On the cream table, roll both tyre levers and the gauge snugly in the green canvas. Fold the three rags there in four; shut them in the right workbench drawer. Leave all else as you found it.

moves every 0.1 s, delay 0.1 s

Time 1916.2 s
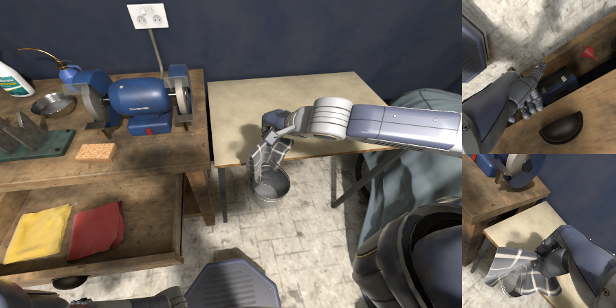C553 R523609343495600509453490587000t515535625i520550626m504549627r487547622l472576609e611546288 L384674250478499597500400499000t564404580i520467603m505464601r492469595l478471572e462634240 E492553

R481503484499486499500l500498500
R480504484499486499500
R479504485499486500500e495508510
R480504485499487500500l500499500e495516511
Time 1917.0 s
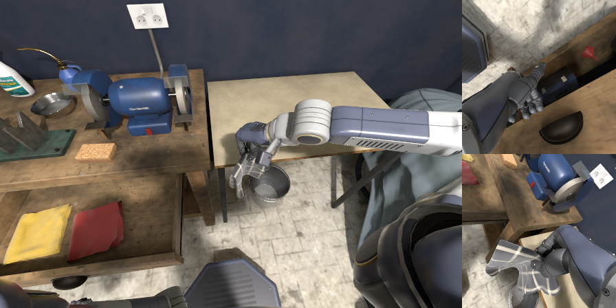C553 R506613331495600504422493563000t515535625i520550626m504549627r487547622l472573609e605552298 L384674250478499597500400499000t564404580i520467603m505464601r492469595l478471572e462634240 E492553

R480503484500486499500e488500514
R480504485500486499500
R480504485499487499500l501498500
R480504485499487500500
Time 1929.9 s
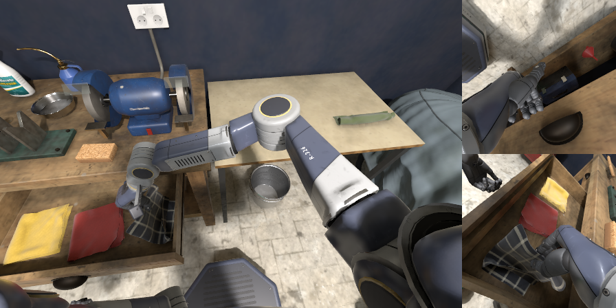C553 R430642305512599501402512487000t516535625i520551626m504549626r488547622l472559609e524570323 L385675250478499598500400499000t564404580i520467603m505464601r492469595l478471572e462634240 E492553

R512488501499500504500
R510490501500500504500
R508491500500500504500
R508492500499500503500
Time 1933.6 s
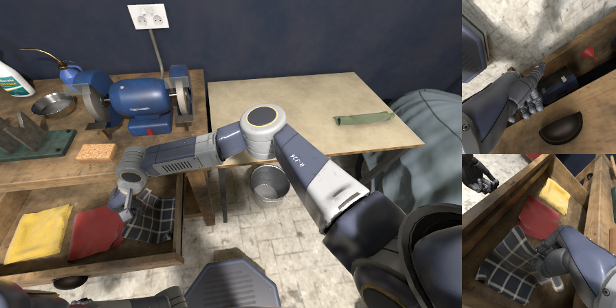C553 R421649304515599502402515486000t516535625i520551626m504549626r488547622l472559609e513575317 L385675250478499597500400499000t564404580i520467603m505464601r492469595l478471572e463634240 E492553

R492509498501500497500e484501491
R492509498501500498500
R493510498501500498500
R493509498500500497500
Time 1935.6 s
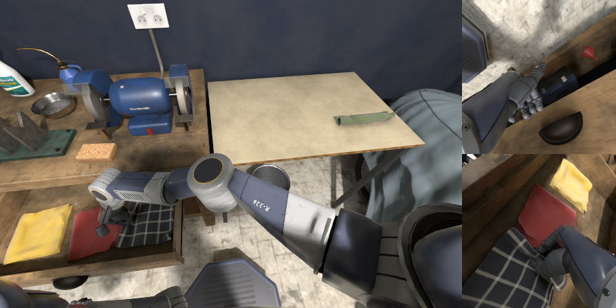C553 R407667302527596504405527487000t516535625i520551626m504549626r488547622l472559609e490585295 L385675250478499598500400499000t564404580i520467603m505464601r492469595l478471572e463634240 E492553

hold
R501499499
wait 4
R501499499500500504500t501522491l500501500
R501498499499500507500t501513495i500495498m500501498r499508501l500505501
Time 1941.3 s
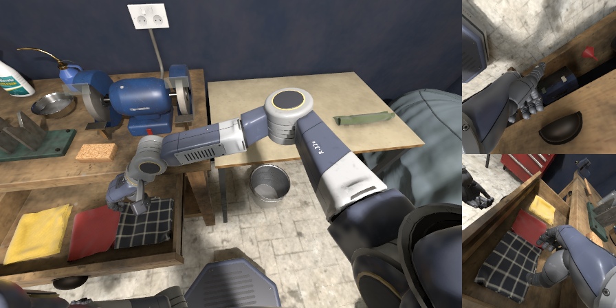C553 R419638303495600499401495486063t515508624i521586625m504586625r488587622l472589609e524570323 L385675250478499598500400499000t564404580i520467603m505464601r492469595l478471572e462634240 E492553

R473519495500500504500e479517489
R479518496500500504500
R482518497500500504500
R482518497500500504500
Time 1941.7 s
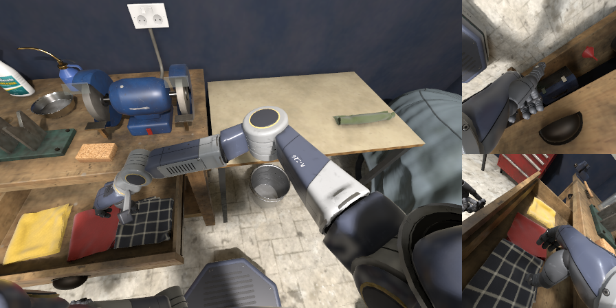C553 R409646302490599498401490486064t515507624i521586625m504586625r488587622l472589609e515578318 L385674250478499597500400499000t564404580i520467603m505464601r492469595l478471572e463634240 E492553

R482518497500500504500
R483518497499500503500
R488515497
R494513498
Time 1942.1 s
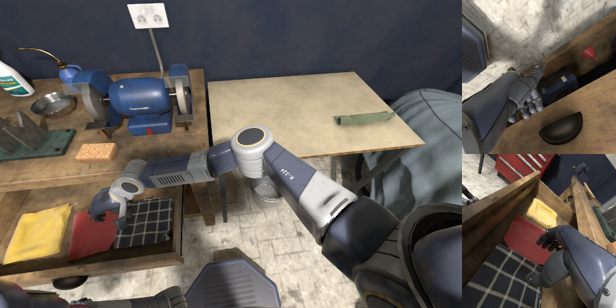C553 R403653301487599497402487486064t515507624i521586625m504586625r488587622l472589609e509585312 L385675250478500597500400499000t564404580i520467603m505464601r492469595l478471572e463634240 E492553

R497512499
R498511499
R499506499
hold
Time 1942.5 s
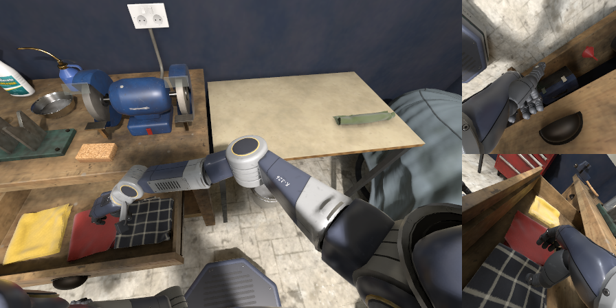C553 R401658301487599498402487486064t515507624i521586625m504586625r488587622l472589609e508588310 L385674250478499597500400499000t564404580i520467603m505464601r492469595l478471572e463634240 E492553

hold
hold
R503505500500500503500e504502501
R505510500500500505500e508508501
R506512499500500505500
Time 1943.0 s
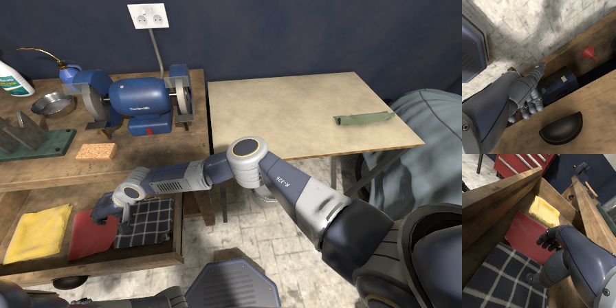C553 R402661301483599498402483486064t515507624i521586625m504586625r488587622l472589609e509590310 L385675250478499598500400499000t564404580i520467603m505464601r492469595l478471572e463634240 E492553

R505511499500501505500
R503510499
R501508499
R501506499
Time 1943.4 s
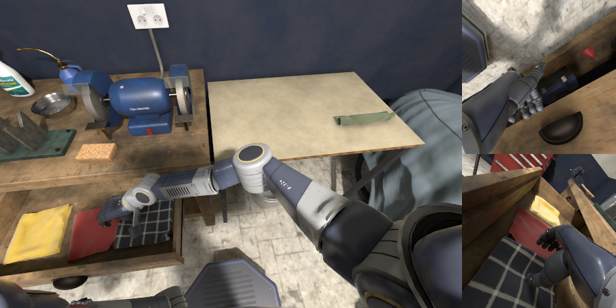C553 R403665301479598498403479487064t515507624i521586625m504586625r488587622l472589609e512595309 L385675250478499598500400499000t564404580i520467603m505464601r492469595l478471572e462634240 E492553

R501506499
R501503499
hold
R504500500
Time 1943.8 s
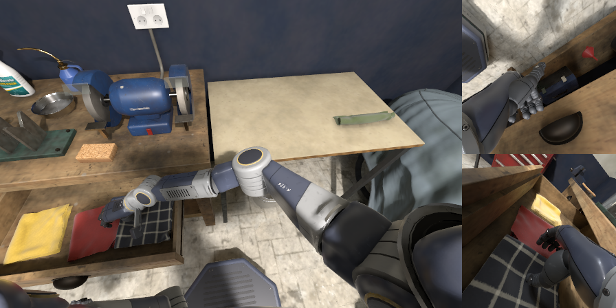C553 R403667301479598498403479487063t515507624i521586625m504586625r488587622l472589609e511596308 L385675250478499598500400499000t564404580i520467603m505464601r492469595l478471572e462634240 E492553

R507500500
R508500501
R508500501
R509500500t500498500
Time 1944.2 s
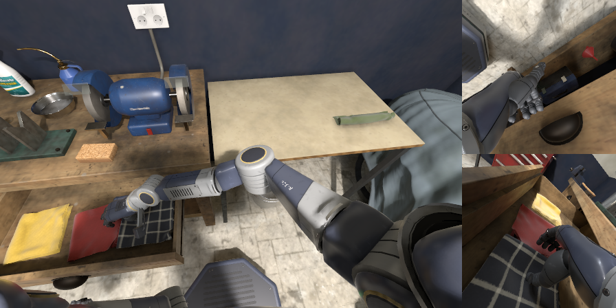C553 R406667301479598498403479487062t515509624i521586625m504586625r488587622l472589609e514596310 L385675250478499598500400499000t564404580i520467603m505464601r492469595l478471572e462634240 E492553

R508500500
R508500501
R508500500t500497500
R508500500
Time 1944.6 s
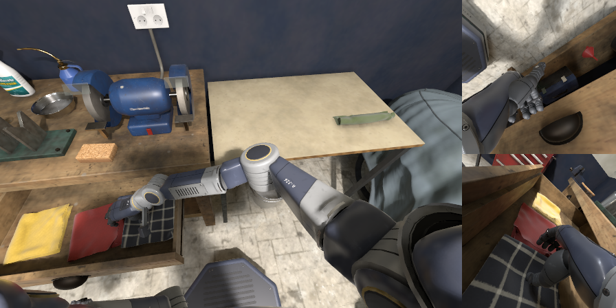C553 R409667302479598498403479487062t515509624i521586625m504586625r488587622l472589609e517596312 L385675250478499598500400499000t564404580i520467603m505464601r492469595l478471572e463634240 E492553

R508500500
Rt500496500
R503500500
hold
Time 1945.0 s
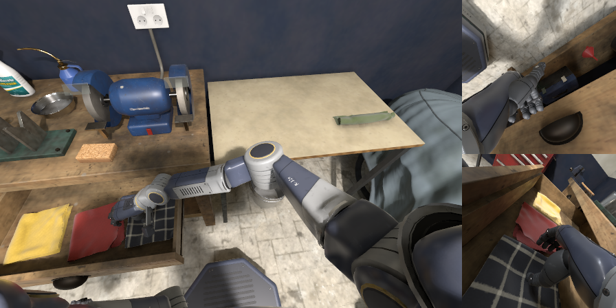C553 R411667302479598498403479487063t515508624i521586625m504586625r488587622l472589609e519596312 L385675250478499598500400499000t564404580i520467603m505464601r492469595l478471572e462634240 E492553

hold
R501500499
Rt500496500
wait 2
R502501499500499499500t500504500i500495500m500495500r500495500l500494500
R503501500500499498500l500491500
R504502500500500497500t500505500i500495500m500495500r500495500l500495499e497494502
R504502500500500497500t500504500i500495500m500495500r500495500l500498499
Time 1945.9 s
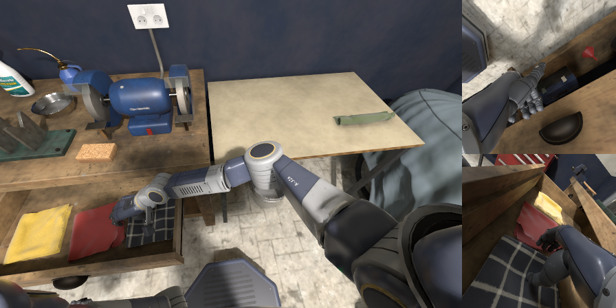C553 R411667302481598497403481487056t515511624i521582625m504582625r488582622l472581610e518594313 L385675250478499598500400499000t564404580i520467603m505464601r492469595l478471572e462634240 E492553

R504501499501499497500t500504500
R503501499501500497500t500502500i500499500m500499500r500494500l500496500
R502502499501500495500t500509499i500495499m500497499r500494500l500495500
R500502499501500494500t500502500i500498500m500499500r500496500
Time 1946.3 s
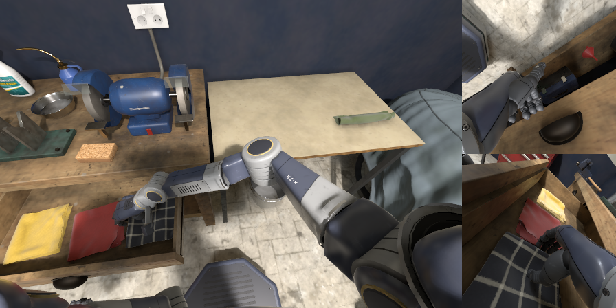C553 R413667302487599498402487486047t515516624i521578625m504578625r488577622l472579609e516592313 L385675250478499598500400499000t564404580i520467603m505464601r492469595l478471572e462634240 E492553

R499502499501500493500t500499500i500499500r500502500l500502500
R499502499501500493500i500502501r500504500
R499502499501500493500t500496501
R500501499501500493500i500501500
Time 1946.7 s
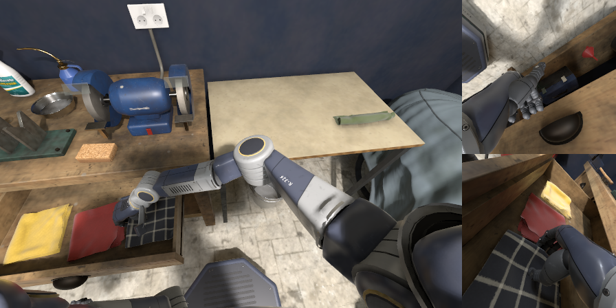C553 R413669302498600500401498486044t515518624i521577626m504577625r488577622l472579609e510589311 L385675250478499597500400499000t564404580i520467603m505464601r492469595l478471572e463634240 E492553

Rt500496501
hold
R501500500500500500500
hold
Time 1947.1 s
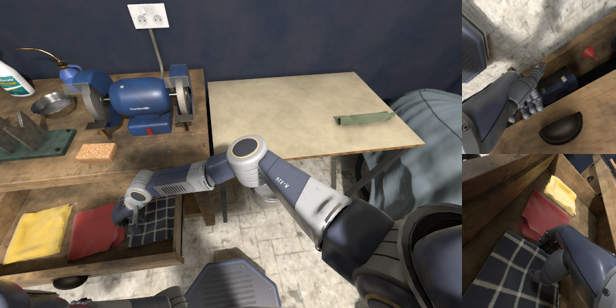C553 R413669302503600500401503486047t515516625i521577625m504577625r488578622l472579609e509589310 L385675250478499598500400499000t564404580i520467603m505464601r492469595l478471572e463634240 E492553

R501500499
hold
Rt500499500
hold
Rt500504500i500496500m500496500r500496500l500495500
Rt500505500i500495500m500495500r500495500l500494500
R501501499t500505500i500495500m500495500r500495500
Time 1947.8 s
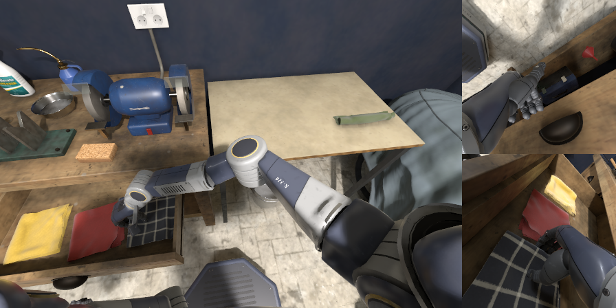C553 R413669302504600500401504486044t515516625i521575625m504575625r488576622l472577609e508589310 L385675250478499598500400499000t564404580i520467603m505464601r492469595l478471572e463634240 E492553

Rt500506500i500495500m500495500r500495500l500495500
Ri500495500m500495500r500495500l500495500
Rt500507500i500495500m500495500r500495500l500495500
Rt500507499i500495500m500494500r500495500l500495500
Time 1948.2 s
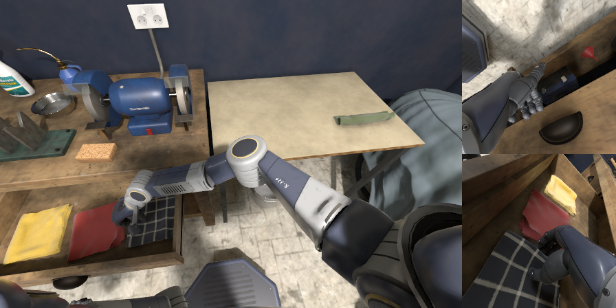C553 R413669302504600500401504486035t515519625i521569625m504569626r488570622l472570609e508589310 L385675250478499598500400499000t564404580i520467603m505464601r492469595l478471572e462634240 E492553

Rt500508499i500495500m500494500r500495500l500495500
Rt500508499i500495500m500494500r500495500l500495500
Ri500495500m500494500r500495500l500495500
Rt500507500i500494500m500494500r500495500l500495500
